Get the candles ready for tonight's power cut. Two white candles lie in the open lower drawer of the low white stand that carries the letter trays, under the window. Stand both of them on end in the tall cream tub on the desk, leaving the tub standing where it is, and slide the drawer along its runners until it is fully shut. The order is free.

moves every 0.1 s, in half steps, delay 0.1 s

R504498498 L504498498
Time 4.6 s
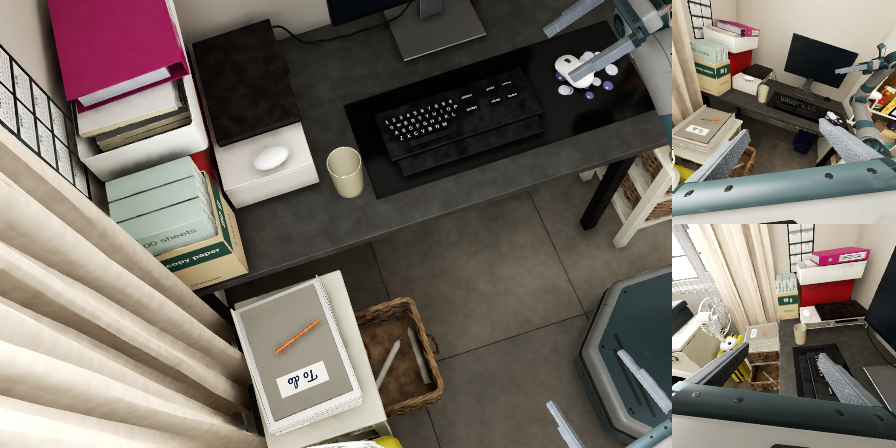C567 R573782448417549472482524595128e634827500 L565786293466542584578463550128e614834212

R494504502500502500500
R484512509497506499500
R460528523492516497500
R433548538488526496500
R411564551484534493500
R399576560483538494500
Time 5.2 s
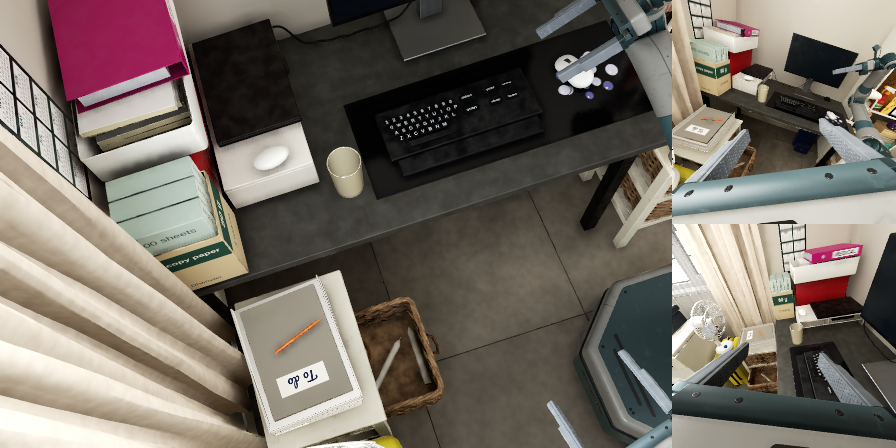C567 R566788452416549477491528596128e630833500 L565786293466542584578463550128e614834212

R397580566482540492500
R399584569480542493495
R402588572479544491500
R408592576478544489494
R421594582477544486500
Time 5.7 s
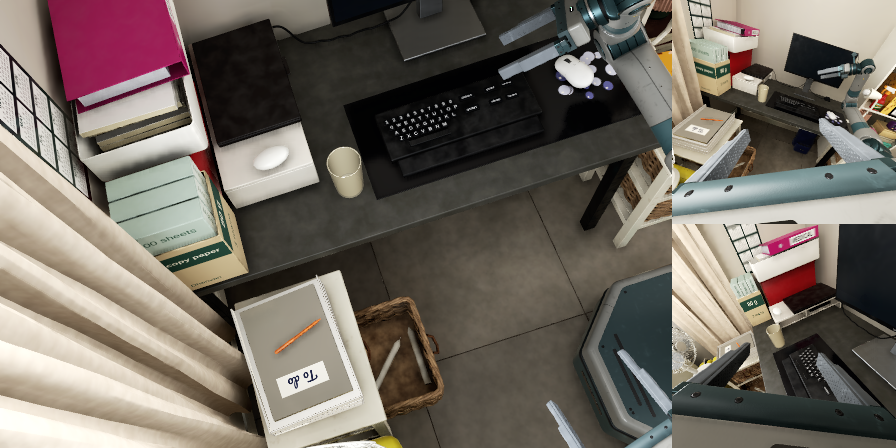C567 R545805466415552494519541589117e624846499 L565786293466542584578463550128e614834212

R435594585474542485495
R451590582472540483500
R464582575468538485495
R474570563464534485500
R478556546461530488496
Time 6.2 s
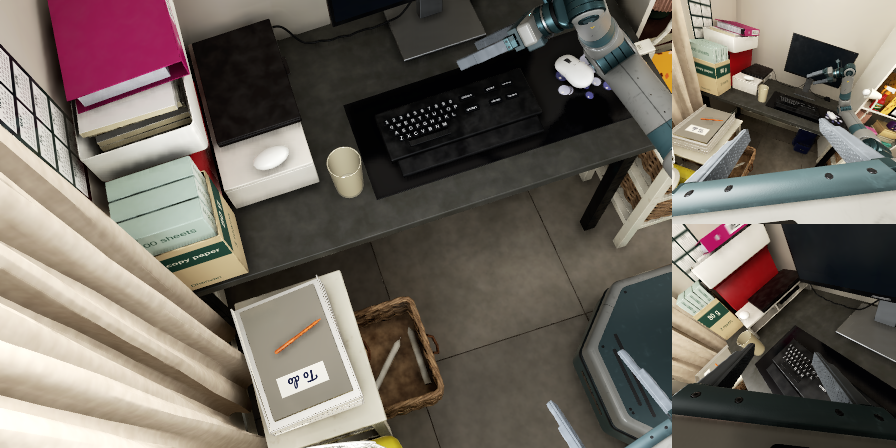C567 R533823482421561505546553571107e622856497 L565786293466542584578463550128e614834212

R479542532459526489500e502510499
R478530520456524492497e503500501
R478518509455522495500
R479510502454522497496
R481502497452520500500
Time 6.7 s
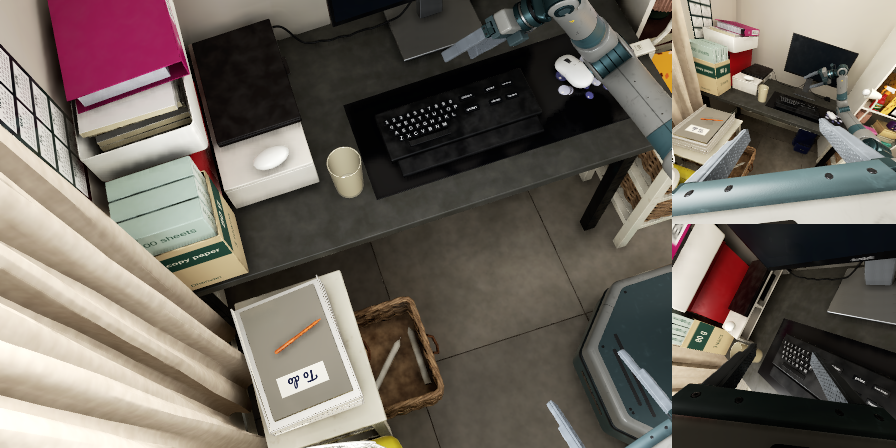C567 R528831487426567499560567543096e622857497 L565786293466542584578463550128e614834212

R483494494451518501497
R486486493449514501500
R491478493450512503496
R500470494450510503500
R506460493450508505497
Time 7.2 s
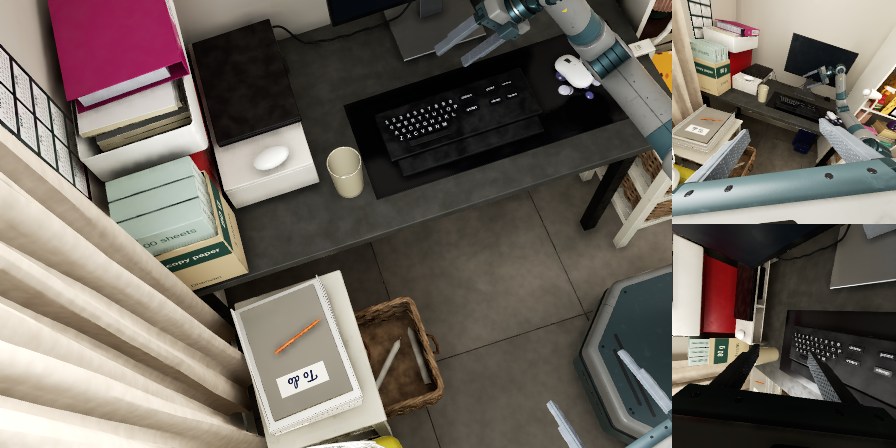C567 R524830487425564484563577511089e621857497 L565786293466542584578463550128e614834212

R516450496448506506500
R524440497449502508496
R531432496449496508500
R535426495450492510496
R535422490451488513500
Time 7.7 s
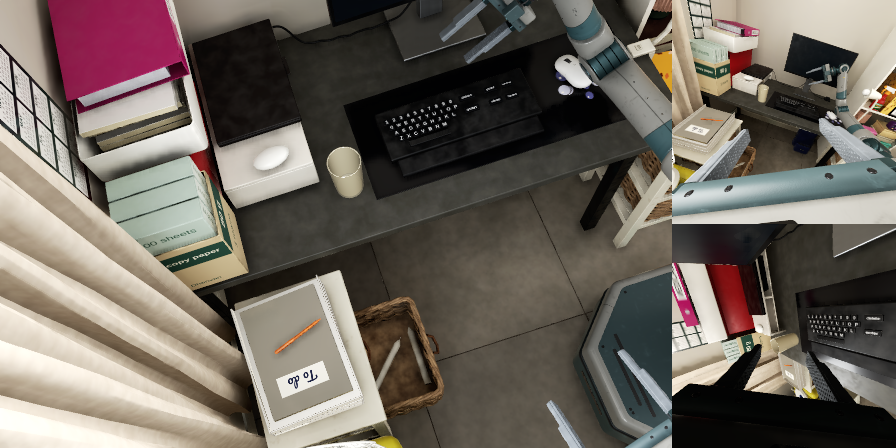C567 R528820486422552465560578482078e620858496 L565786293466542584578463550128e614834212

R533422486454484514497
R529424482457478517500
R523428476460472518497
R514436471463470521500
R505442464466466522497
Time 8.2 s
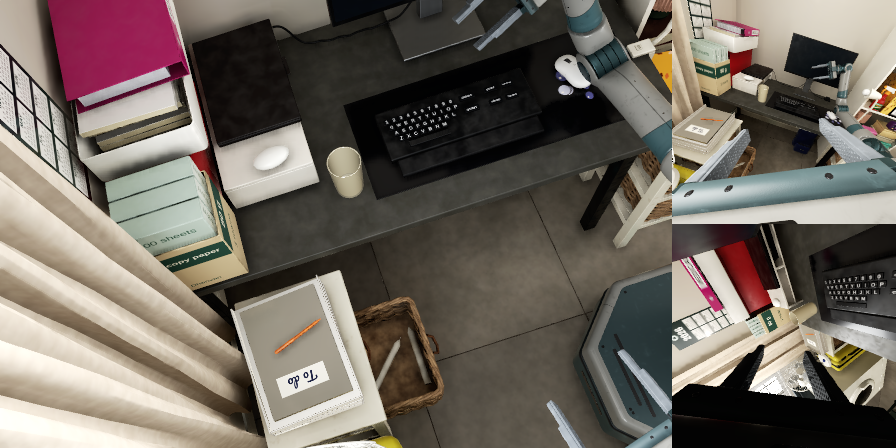C567 R533805483424530442556576466072e618858495 L565786293466542584578463550128e614834212

R498450458469464524500
R491454452470462523497
R486460443472462520500
R480466435473460519496
R474474424474458517500
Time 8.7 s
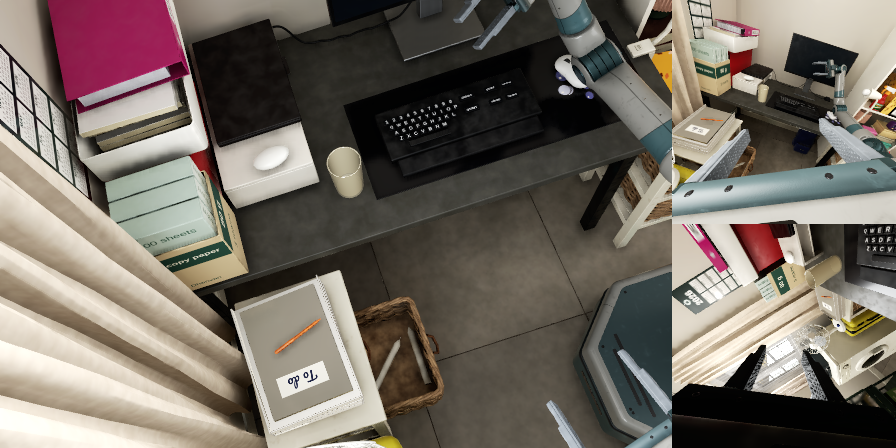C567 R531796474439505421553577464062e614858494 L565786293466542584578463550128e614834212

R466482412475456512496e440498468
R460492396479454506500e421498454
R455502380484456498497e404504440
R454512365493458488500
R455520358501464480497
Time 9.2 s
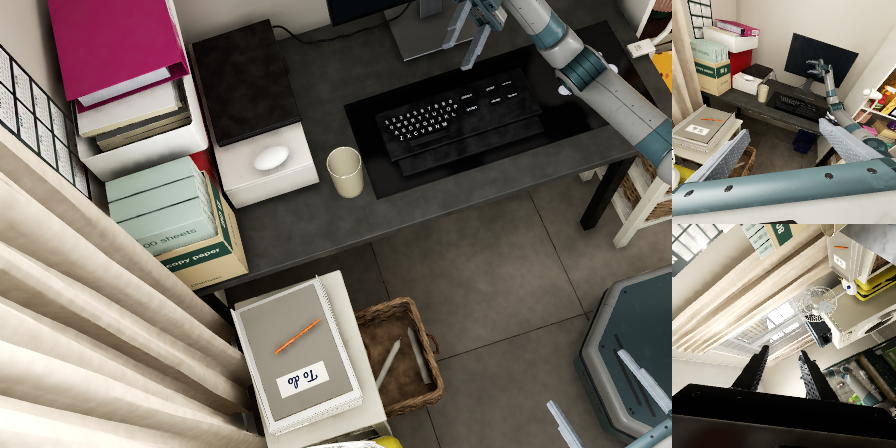C567 R523794455466490407560575470055e599857485 L565786293466542584578463550128e614834212

R459528357508470473500
R462534358512474467497 L504498498
R466540358516478461500
R468542358520482459497
R471544359523486456500
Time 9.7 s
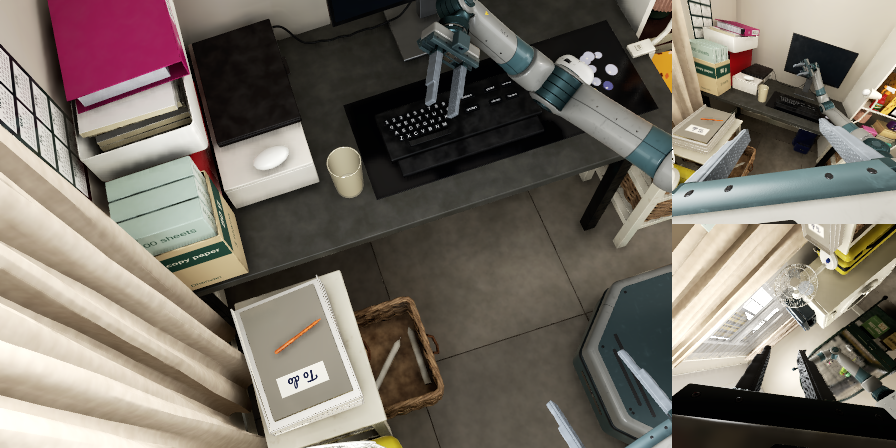C567 R515800430484499401576563487049e587856476 L565786293466542584578463550128e614834212

R475544359526490457497e443486439
R478544362525492455500
R483544362528496456497
R485544362528498456500
R490546359528502458496
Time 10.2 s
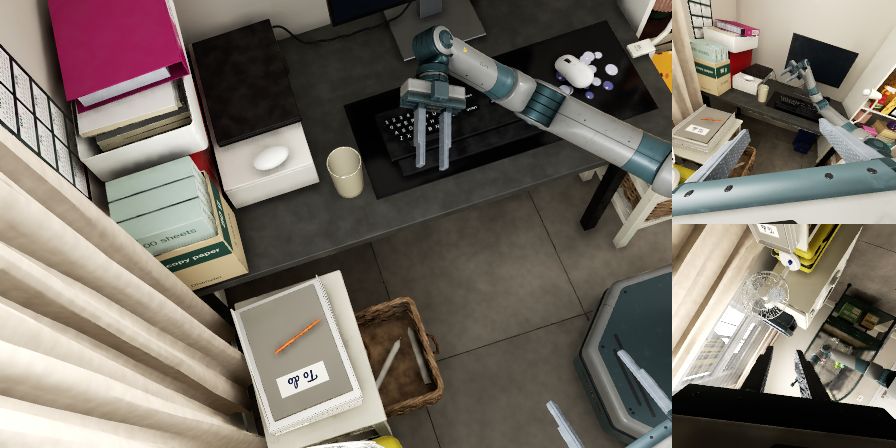C567 R509810402494519402593538502040e577853464 L565786293466542584578463550128e614834212

R494548358530504457500
R498548358531508459500
R501550359534510462500
R501552364536514466500
R499558371537516470500e458476424
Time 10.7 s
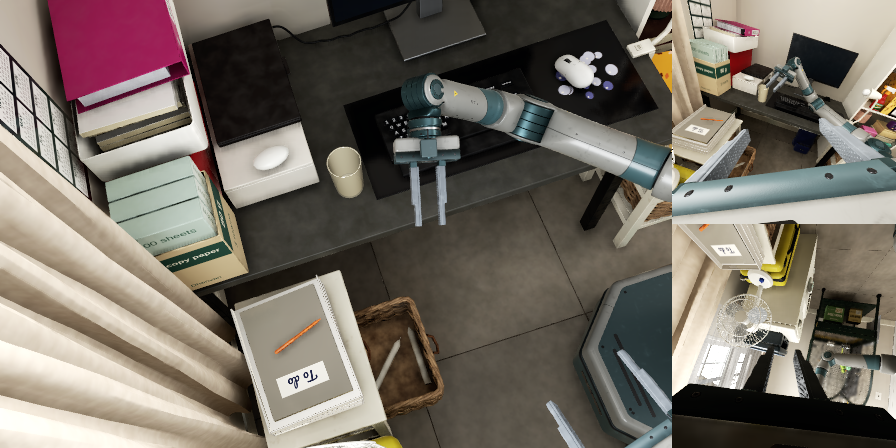C567 R507821371501541409600506504036e567848450 L565786293466542584578463550128e614834212

R499564380538518472500e462482423
R494574395541518474500
R486582408543520478500
R478590425544520482500
R471598439545520484500
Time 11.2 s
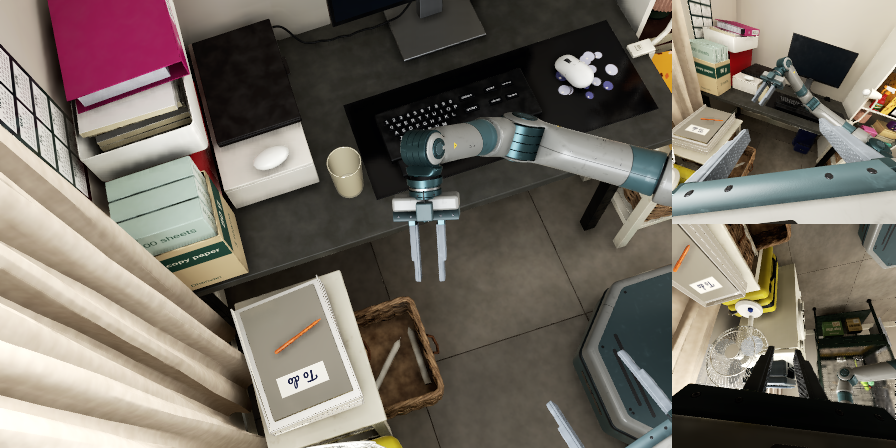C567 R505835349501565424599487490036e560844435 L565786293466542584578463550128e614834212

R461606453545518484500
R455614464548518485500
R451618475548518485500
R448622482548520485500
R446618490544520486500
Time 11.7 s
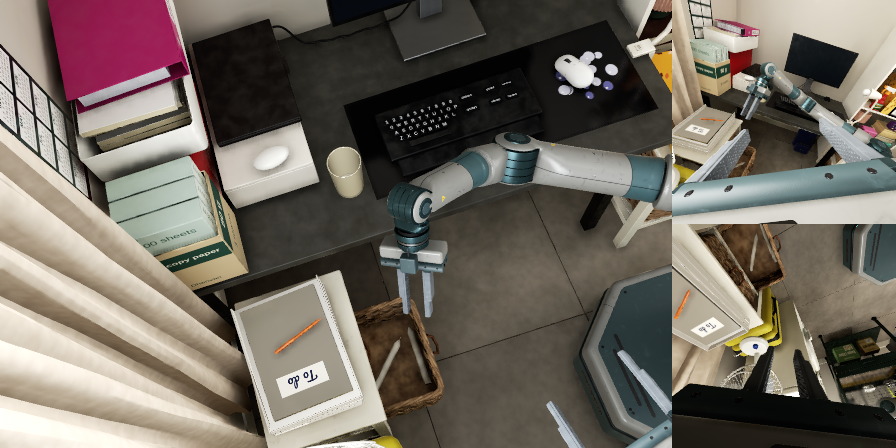C567 R497858340502585447595481474036e555840418 L565786293466542584578463550128e614834212

R450610494540518488500
R458588498533516491500
R470564499526512494500
R483538500
R492518501
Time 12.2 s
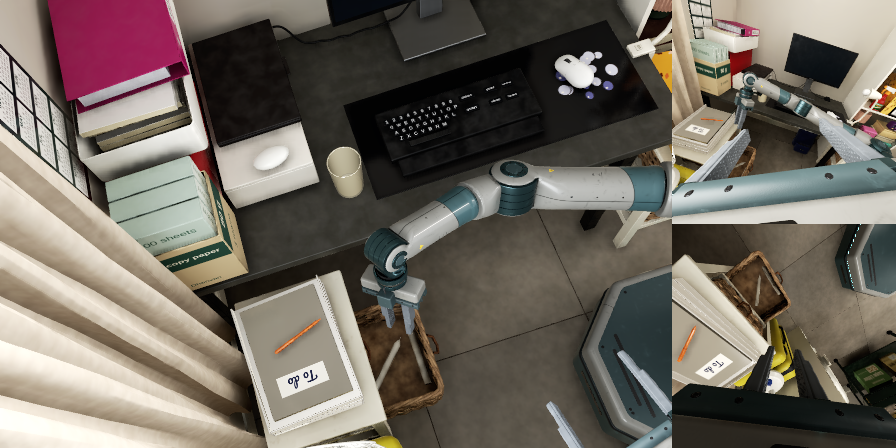C567 R488877339505595469589481459036e553838402 L565786293466542584578463550128e614834212

hold
hold
hold
hold
hold
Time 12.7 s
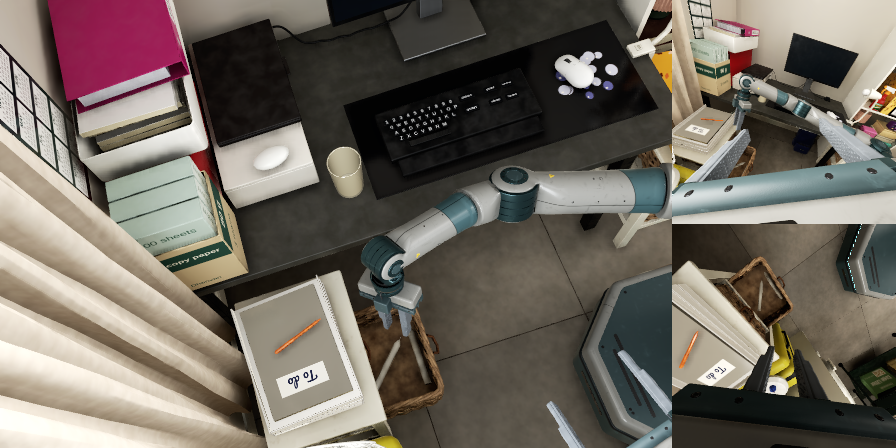C567 R487878339505595470589482458036e553838401 L565786293466542584578463550128e614834212

hold
R505496502
hold
hold
hold
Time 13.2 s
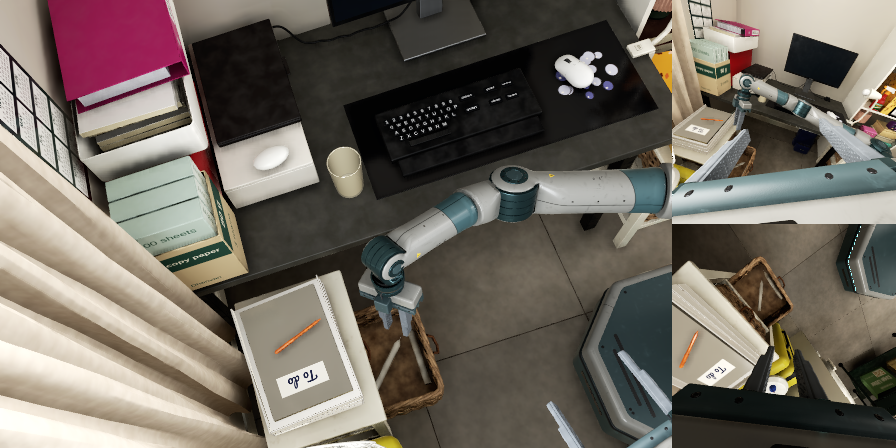C567 R487878339505595470589482458036e553839402 L565786293466542584578463550128e614834212

hold
R503500501 L503500501
R503504501e499506487 L503504501e498510501
R503512501e499516487 L503512501e498518501
R502520499e499524487 L503522501e497526503
